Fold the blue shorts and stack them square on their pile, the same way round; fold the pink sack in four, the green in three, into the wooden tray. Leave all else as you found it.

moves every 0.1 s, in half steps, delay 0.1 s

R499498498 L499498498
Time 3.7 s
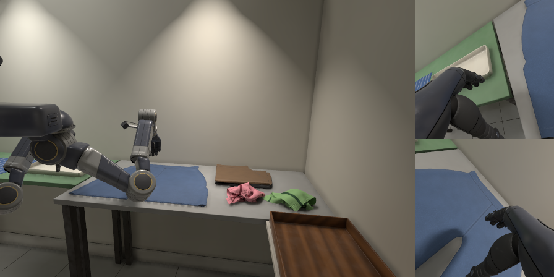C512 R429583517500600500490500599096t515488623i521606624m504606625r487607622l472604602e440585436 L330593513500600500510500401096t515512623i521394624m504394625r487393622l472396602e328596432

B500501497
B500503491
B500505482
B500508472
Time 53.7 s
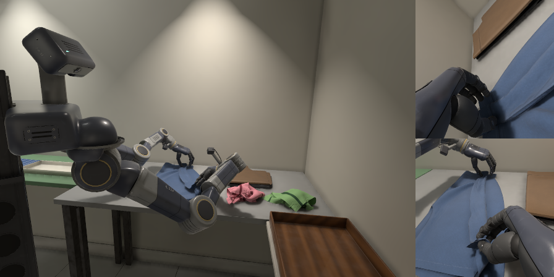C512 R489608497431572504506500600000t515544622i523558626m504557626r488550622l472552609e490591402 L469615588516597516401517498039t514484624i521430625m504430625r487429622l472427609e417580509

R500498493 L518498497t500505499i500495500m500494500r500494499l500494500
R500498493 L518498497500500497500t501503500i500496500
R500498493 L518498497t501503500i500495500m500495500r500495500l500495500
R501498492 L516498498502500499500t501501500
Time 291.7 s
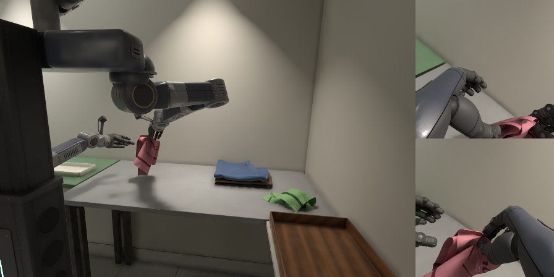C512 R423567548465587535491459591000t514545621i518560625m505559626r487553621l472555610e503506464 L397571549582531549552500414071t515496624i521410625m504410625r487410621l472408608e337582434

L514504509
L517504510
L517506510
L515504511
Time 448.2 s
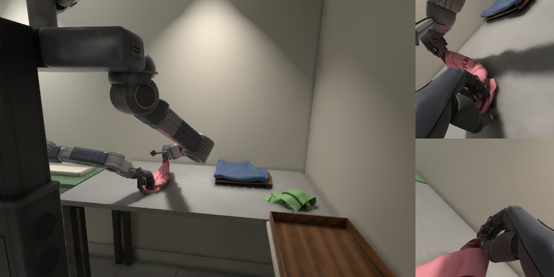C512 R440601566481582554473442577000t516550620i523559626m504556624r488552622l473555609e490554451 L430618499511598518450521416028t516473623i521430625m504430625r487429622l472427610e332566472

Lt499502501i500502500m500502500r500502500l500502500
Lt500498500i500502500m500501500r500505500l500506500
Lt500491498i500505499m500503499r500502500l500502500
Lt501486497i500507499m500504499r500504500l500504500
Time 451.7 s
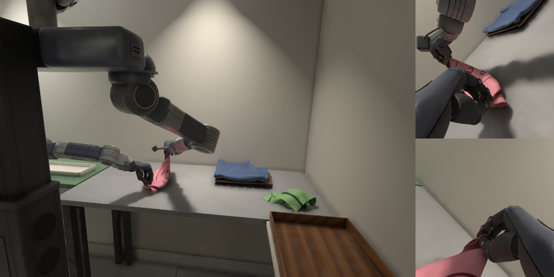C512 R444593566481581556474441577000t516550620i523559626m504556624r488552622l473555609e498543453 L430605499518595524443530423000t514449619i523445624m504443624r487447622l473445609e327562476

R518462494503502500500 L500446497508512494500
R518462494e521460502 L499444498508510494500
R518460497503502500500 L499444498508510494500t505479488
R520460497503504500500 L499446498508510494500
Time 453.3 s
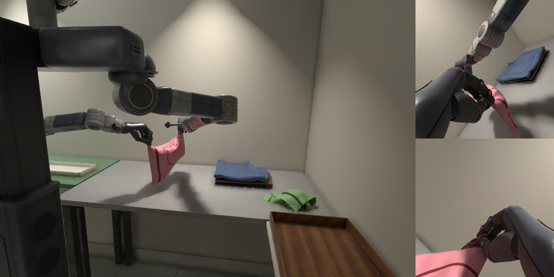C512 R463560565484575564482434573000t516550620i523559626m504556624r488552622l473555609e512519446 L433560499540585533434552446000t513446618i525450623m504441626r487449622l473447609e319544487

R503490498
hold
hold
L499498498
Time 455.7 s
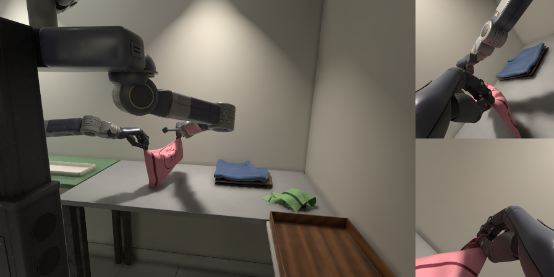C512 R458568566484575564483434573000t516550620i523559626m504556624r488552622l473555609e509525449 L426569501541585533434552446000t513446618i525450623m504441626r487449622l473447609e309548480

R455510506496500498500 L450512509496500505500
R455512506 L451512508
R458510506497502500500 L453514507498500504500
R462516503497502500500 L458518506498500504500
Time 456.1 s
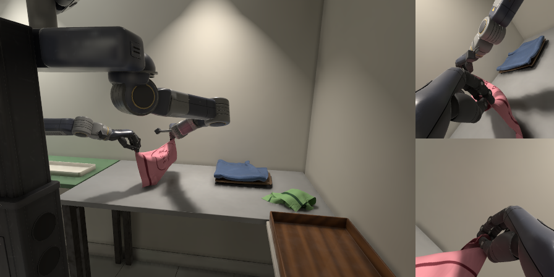C512 R448571567485577563483436575000t516550620i523559626m504556624r488552622l473555609e504522457 L415572504538587531432549445000t513446618i525450623m504441626r487449622l473447609e299543476

R466518505499500498500 L462522506497500502500
R468522504e478510521 L463526507497500502500
R467524502497500500500 L465528506
R470526502 L465530506500500503500
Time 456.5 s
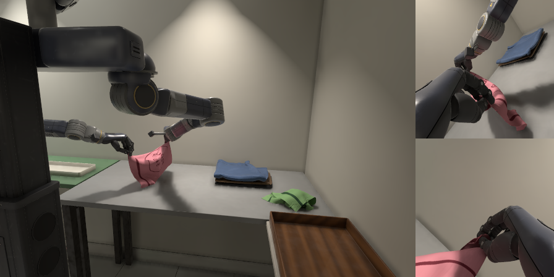C512 R441576568486578561482437576000t516550620i523559626m504556624r488552622l473555609e500523461 L407578505537588530432547444000t513446618i525450623m504441626r487449622l473447609e291541469

R470528502 L465532506
R470528502 L468532506497500502500
R470528502499500498500 L468532506e481490481
R471528504 L466532508500500503500e482492479
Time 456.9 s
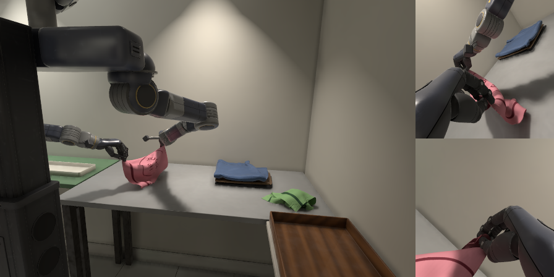C512 R434583570486578561482438576000t516550620i523559626m504556624r488552622l473555609e495528465 L398586507535589528431545444000t513446618i525450623m504441626r487449622l473447609e286540463

R470528502498500501500 L466532505500500503500e483496477
R470526502498500501500 L466532505e485496479
R471526504 L468530506498500501500e486496481
R470526502499500498500 L466530508497500502500
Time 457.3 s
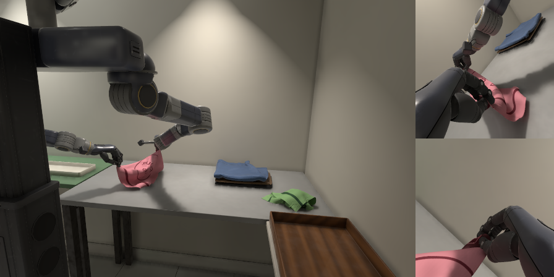C512 R428589571486579560482439577000t516550620i523559626m504556624r488552622l473555609e489532467 L392592508534590528430544443000t513446618i525450623m504441626r487449622l473447609e283540458

R470526502 L466530508
R470526502 L465530506500500503500
R470526502498500501500e468514514 L466530505500500503500
R471524501 L468528506
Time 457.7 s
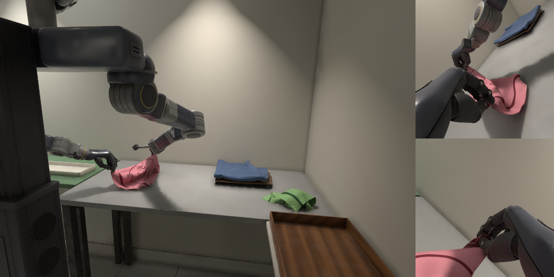C512 R420596572486580559482440578000t516550620i523559626m504556624r488552622l473555609e482536470 L383600510533591527430542443000t513446618i525450623m504441626r487449622l473447609e280539453

R471524504499500498500 L468530506498500501500
R471526504499500498500 L466530508
R470526502 L466528508498500501500
R471526501 L468530506
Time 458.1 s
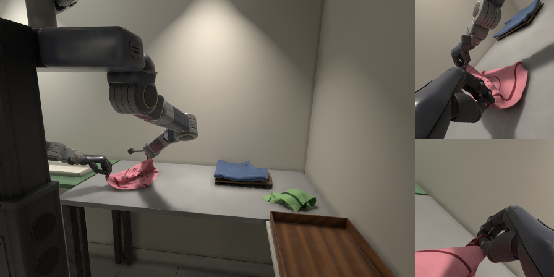C512 R414601573486580558481440578000t516550620i523559626m504556624r488552622l473555609e475540472 L377606512532591526429541442000t513446618i525450623m504441626r487449622l473447609e279540449

R472524503500500500500 L468530506500500503500
R476522501 L472526506500500503500
R480518500497500500500 L478520504
R486514501e473500507 L484514502498500501500
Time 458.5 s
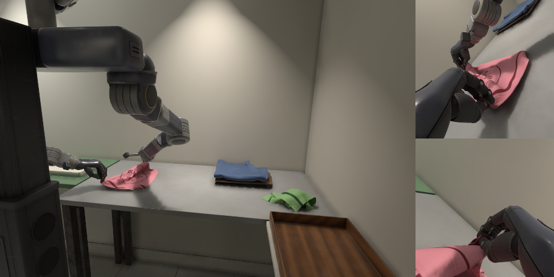C512 R408606573487581557481441579000t516550620i523559626m504556624r488552622l473555609e468544473 L370612514531592526429540442000t513446618i525450623m504441626r487449622l473447609e279541446

R490508500 L488510501
R494502499
hold
hold
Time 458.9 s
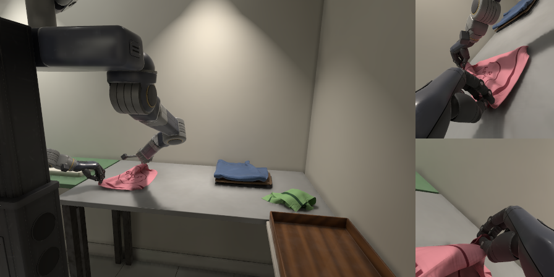C512 R407608574487581557481442579000t516550620i523559626m504556624r488552622l473555609e465543473 L369613514531592525429540442000t513446618i525450623m504441626r487449622l473447609e279541446

L502498499
hold
hold
R503498498 L502498499
R505498496
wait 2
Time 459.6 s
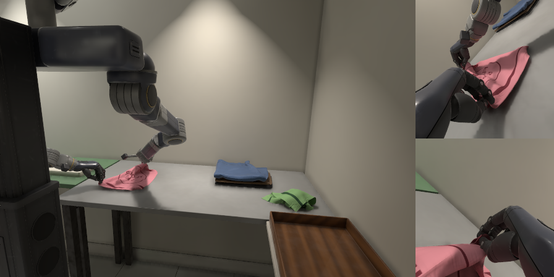C512 R407608574487581557481442579000t516550620i523559626m504556624r488552622l473555609e466543473 L369613514531592525429539442000t513446618i525450623m504441626r487449622l473447609e279541446

hold
R502496499t502517491i497483493m501494497
Rt502513494i497485494m501495498
R502494499497500500500t501506497i497488496m500497499r500502500l500501500
R500494497t500493502i498495498m500501500r500506500l499506500
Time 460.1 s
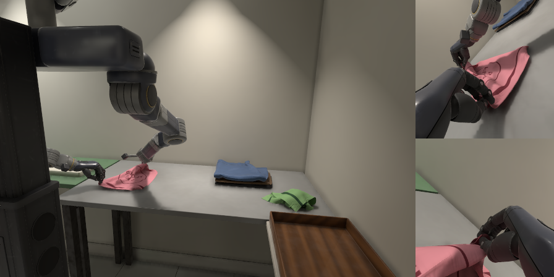C512 R407607574487582556481442580000t516550620i522560626m504556624r488553622l473555609e466543474 L369613514531592525429539442000t513446618i525450623m504441626r487449622l473447609e279541446

R500494497497500500500t499481504i499503499m500507501r500511500l499510500
R500494497494500499500i499501499m500505501r500507500l500507500
R502494499494500499500t500481503i499508500m500509501r500509500l500508500
R502494499496500498500t500492501i500504500m500504500r500504500l500504500
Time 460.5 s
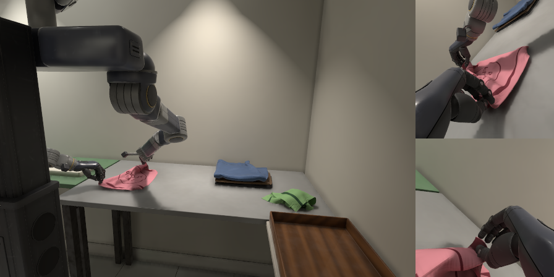C512 R407607574487584553481445581017t515531624i521563625m504563625r488563622l472565609e466541475 L369613514531592525429539442000t513446618i525450623m504441626r487449622l473447609e279541446

R500494497497500500500t500494500i500506500m500506500r500506500l500506500
R500494497t500498500
R505486496497500500500t500498500m500503500r500503500l500504500
R509474496t500497500i500503500m500503500r500503500l500503500
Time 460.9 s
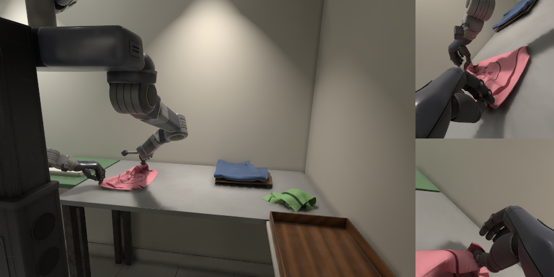C512 R407605574488585551480447583028t515525624i521568625m504569625r488569622l472571609e467539475 L369613514531592525429539442000t513446618i525450623m504441626r487449622l473447609e279541446

R512458493494498499500
R516452488492496499500t500496500i500503500m500503500r500503500l500503500
R520454483493496498500e533438508
R525462477493494498500i500502500m500502500r500502500e534440505
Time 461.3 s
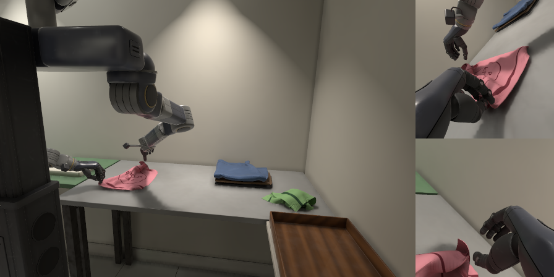C512 R411596571488587547478451584035t515522624i521572625m504572625r488572622l472574609e474528477 L369613514531592525429539442000t513446618i525450623m504441626r487449622l473447609e279541446

R529476469492494499500
R531488458492494499500l501501500 L502498499
R530492446494494499500
R532494439496494498500t500499500m500501500r500501500l500501500
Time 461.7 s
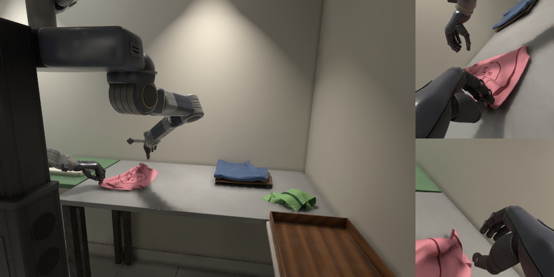C512 R417593563487590542474456586037t515521624i521573625m504573625r488573622l473575609e484520474 L369613514531592525429540442000t513446618i525450623m504441626r487449622l473447609e279541446

R532496432496494498500
R531496428494494499500t500499500i500501500l500501500e551482465
R526496424494492499500e547480466
R526496424496492498500t500499500e544480465
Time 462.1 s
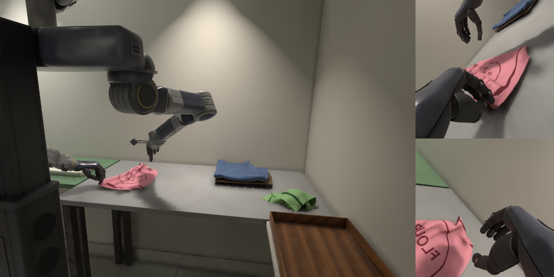C512 R424592547486591539469459586039t515520624i521574625m504574625r487574622l473576609e496517467 L369613514531592525429539442000t513446618i525450623m504441626r487449622l473447609e279541446

R523500423496492498500
R518500427494492499500
R515500432494492499500
R513504436493492498500
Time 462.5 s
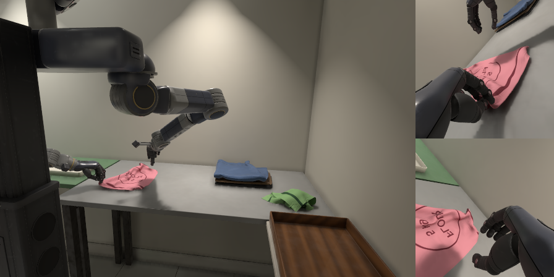C512 R428592531485593535463462585039t515520624i521574625m504574625r487574622l473576609e505515458 L369613514531592525429539442000t513446618i525450623m504441626r487449622l473447609e279541446

R510510436495492496500e521488475
R508516437496490498500
R507522435494490499500
R507526435493490498500
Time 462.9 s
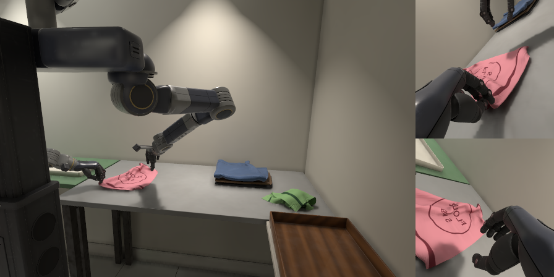C512 R430596516484594529456467583039t515520624i521574625m504574625r487574622l473576609e510515451 L369613514531592525429539442000t513446618i525450623m504441626r487449622l473447609e279541446

R504530435495490496500
R501532437495490496500
R500530446496492498500e509514479
R499526454496492498500e505512484
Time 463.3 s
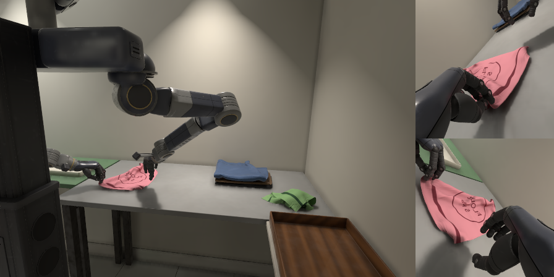C512 R431603503485595525450470581039t515520624i521574625m504574625r487574622l473576609e513519444 L369613514531592525429539442000t513446618i525450623m504441626r487449622l473447609e279541446

R500520466496494498500e505510486
R499514476e503510490
R499506486
R499500496500498500500
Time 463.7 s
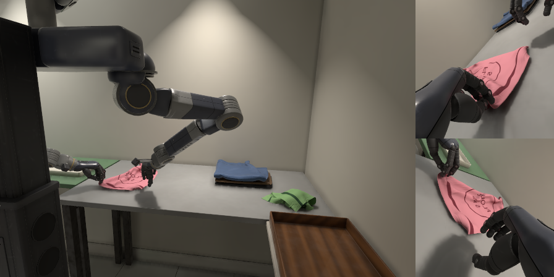C512 R431606499485596524448472580039t515520624i521574625m504574625r487574622l473576609e514522441 L369613514531592525429539442000t513446618i525450623m504441626r487449622l473447609e279541446

hold
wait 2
R500500497
R499500498
R495500504
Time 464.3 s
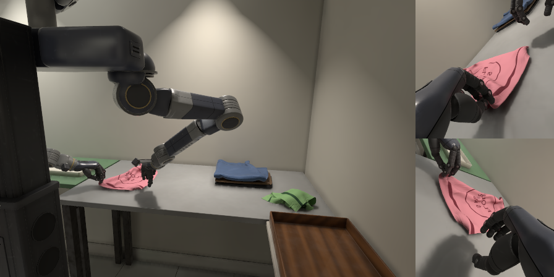C512 R431606499484596524447472580039t515520624i521574625m504574625r487574622l473576609e514522441 L369613514531592525429539442000t513446618i525450623m504441626r487449622l473447609e279541446

R491500509499500498500t500503500m500499500r500499500l500499500
R489500513t501507499i500497500m500498499
R489500518496502498500t500502500i500500501m500499500r500497500l500497500
R484502522496500498500t501508499i500496500m500497500
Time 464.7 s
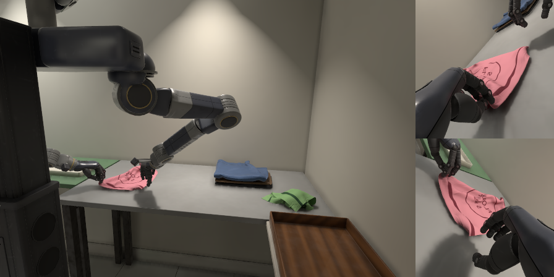C512 R429606501485596523447473581034t515524624i521572625m504573625r488573622l473575609e511520447 L369613514531592525429539442000t513446618i525450623m504441626r487449622l473447609e279541446

R479502523496500498500t500501500i500497500r500497500
R482504523495500496500t500505499i500495499l500498500
R482504523495500496500t501512497i500492498m500496499r500497500l500496500
R482506523495500496500t499500500i500499500m500499500
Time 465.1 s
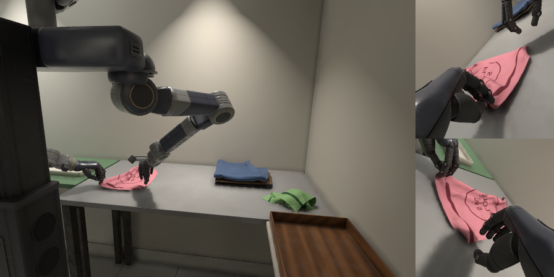C512 R425607507488597519447478582026t516528623i521568625m504570625r488570622l473572609e505517457 L369613514531592525429539442000t513446618i525450623m504441626r487449622l473447609e279541446

R484506522495500496500t500506499i500496500m500497500r500496500l500496500
R485508521495500496500t499495502i500502501m500500501
R487508522495500496500t501507498i500496499m500497499r500497500l500497500
R485510523494500495500t500497502i500499501m500497500
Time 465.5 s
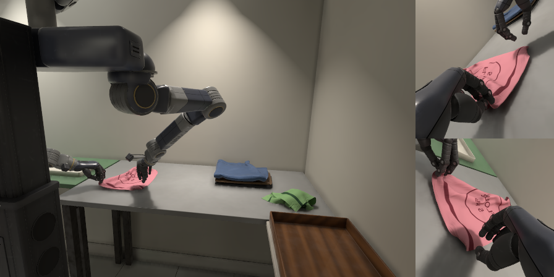C512 R421609512490598514446483582020t515532623i521565625m504568625r488566622l472568609e498513465 L369613514531592525429539442000t513446618i525450623m504441626r487449622l473447609e279541446

R483512525491500494500t500501500i500499500m500499500r500498500l500498500
R483512525491500494500t501510497i500494498m500497499
R487514522491500494500t500498500i500499500m501500500r500497500l500498500e445476540
R490516517494500495500t500505499i500497500m500498500r500498500e452486530
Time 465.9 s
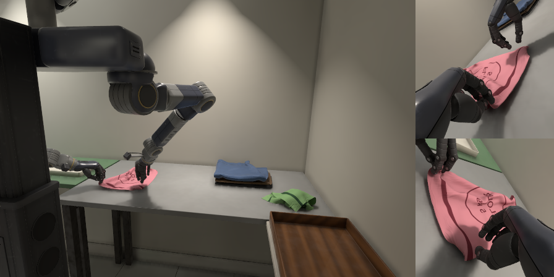C512 R418612517495600508445490583009t516538622i521560624m504564624r488564622l472566609e486508474 L369613514531592525429539442000t513446618i525450623m504441626r487449622l473447609e279541446

R494518512t499494503i500502502m500499501e472504516
R499518506t500502500i500499500m500499500e488514507
R501516502t501513496i500493498m500496499e498514501
R499512498t500497501i500499500m500498500
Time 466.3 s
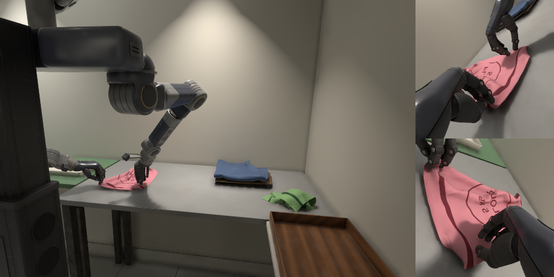C512 R417616520496600506445493584011t516536623i521561625m504563625r488562622l472564609e482510476 L369613514531592525429539442000t513446618i525450623m504441626r487449622l473447609e279541446

R499508498t499493502i500502501
R502502499
hold
Ri500501500
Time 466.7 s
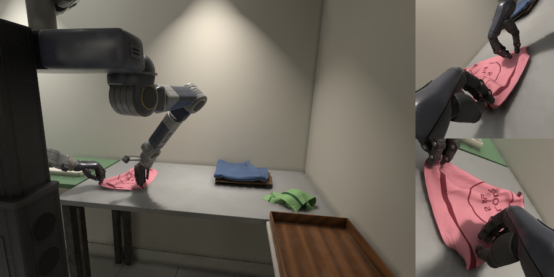C512 R416618520497600506445493583013t515533624i521561625m504561625r488562622l472564609e483511476 L369613514531592525429539442000t513446618i525450623m504441626r487449622l473447609e278541447

hold
R500500497
R499504498
R500506500
R502506499
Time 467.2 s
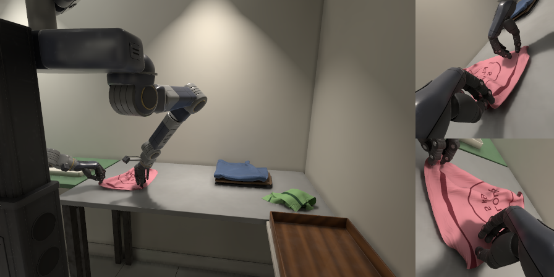C512 R416618520496600506445493583014t515532624i521561625m504561625r488562622l472564609e482512476 L369613514531592525429539442000t513446618i525450623m504441626r487449622l473447609e278541447

R500506497
hold
R502504499
R502502499
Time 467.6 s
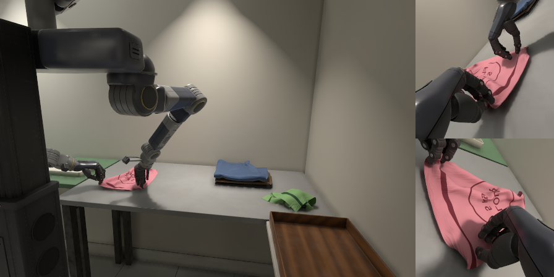C512 R416619520496600506445493583014t514533624i521561625m504561625r488562622l472564609e482512476 L369613514531592525429540442000t513446618i525450623m504441626r487449622l473447609e278541447

hold
hold
hold
R501502502
R499502508
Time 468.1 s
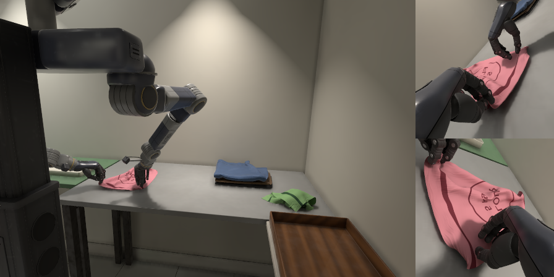C512 R416619520497600506445493583014t515532624i521561625m504561625r488562622l472564609e482512476 L369613514531592525429539442000t513446618i525450623m504441626r487449622l473447609e278541447

R498502514t501499500
R497502517
R497502517
R497502517t500500501
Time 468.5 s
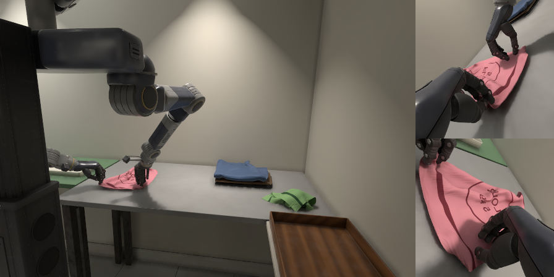C512 R416618523497600506445493583015t516531624i521561625m504561625r488562622l472564609e480511478 L369613514531592525429539442000t513446618i525450623m504441626r487449622l473447609e278541447

R497502517
R497502517
R497502517t499501500
R497502517
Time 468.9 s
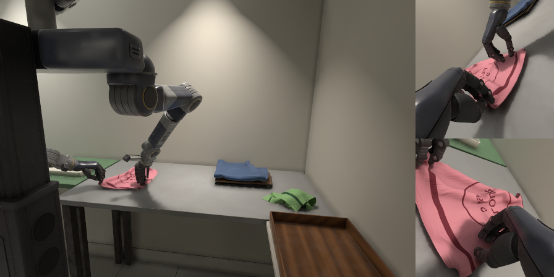C512 R415618527497600506445493583016t516531625i521561625m504561625r488562622l472564609e477510479 L369613514531592525429539442000t513446618i525450623m504441626r487449622l473447609e278541447

R499500518t499502499
R499500518t499502499
R496500515
R498500514t499501500
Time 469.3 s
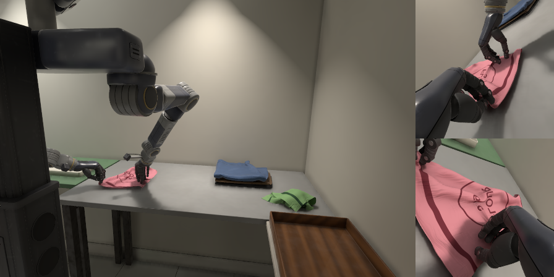C512 R414618531497600506445493583014t515533624i521561625m504561625r488562622l472564609e474510480 L369613514531592525429539442000t513446618i525450623m504441626r487449622l473447609e278541447

R498500511
R499500506t499500500
hold
hold
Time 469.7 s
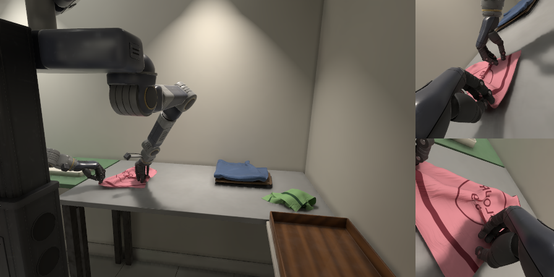C512 R413618533497600506445493583013t514533624i521561625m504561625r488562622l472564609e472510481 L369613514531592525429539442000t513446618i525450623m504441626r487449622l473447609e278541447

hold
R502494496t500499500i500501500m500501500r500501500
R502490493500498500500t500497500i500502500m500502500r500502500l500502500
R502484493498496501500
R505480489497494500500t501496500i500503500m500503500r500503500l500503500
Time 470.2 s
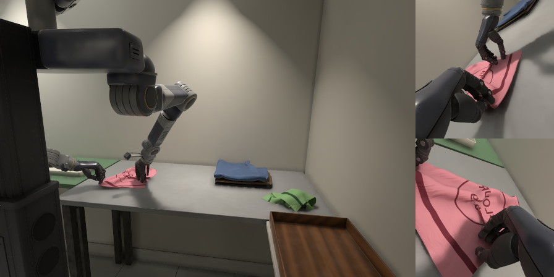C512 R413617533496600505444494583017t514531624i521563625m504563625r488564622l472566609e473508481 L369613514531592525429539442000t513446618i525450623m504441626r487449622l473447609e278541447

R507482485499492498500
R506488478499488498500t500497500i500503500m500503500r500503500l500503500
R510492473496486498500t500498500
R512496469495484496500t500497500i500503500m500503500r500503500l500503500
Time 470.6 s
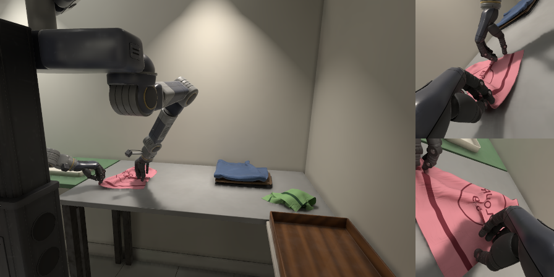C512 R415614528497600503437496578024t515527624i521566625m504566625r488567622l472569609e475504480 L369613514531592525429539442000t513446618i525450623m504441626r487449622l473447609e278541446

R514498468498484497500
R514498468498484497500t500497500i500503500m500503500r500503500l500503500
R513498471496486498500
R511500475497488500500t500498500
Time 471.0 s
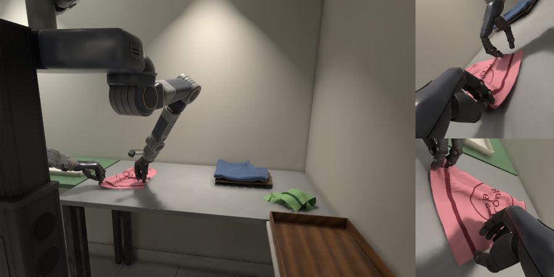C512 R417614523499600501429499571030t515525624i521569625m504569625r488570622l472572610e477501478 L369613514531592525429539442000t513446618i525450623m504441626r487449622l473447609e278541446

R507506482500490500500i500501500
R505514489500492500500
R504516495
R502512496500498500500
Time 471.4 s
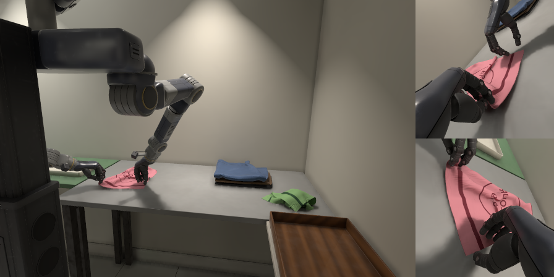C512 R419616520500600500425500566032t515523624i521570625m504570625r488570622l472572609e480504478 L369613514531592525429539442000t513446618i525450623m504441626r487449622l473447609e278541447

R500506497
hold
hold
hold
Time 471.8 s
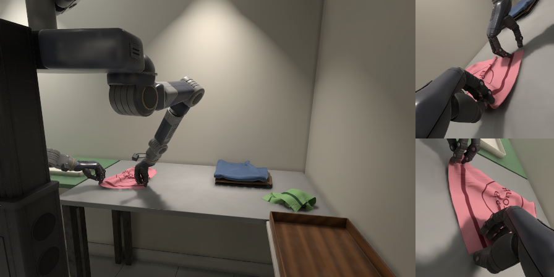C512 R419617519500600500424500565032t515523624i521570625m504570625r488570622l472572609e480505478 L369613514531592525429539442000t513446618i525450623m504441626r487449622l473447609e278541446

R500502497
R500506497
R502510499
R502512499
R500510497
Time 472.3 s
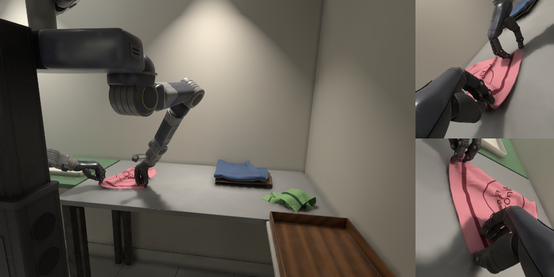C512 R419619520500600500424500565031t515523624i521570625m504569625r488570622l472572609e480507478 L369613514531592525429539442000t513446618i525450623m504441626r487449622l473447609e278541447

R502510496
hold
R503506498m500501501
Rm500502501
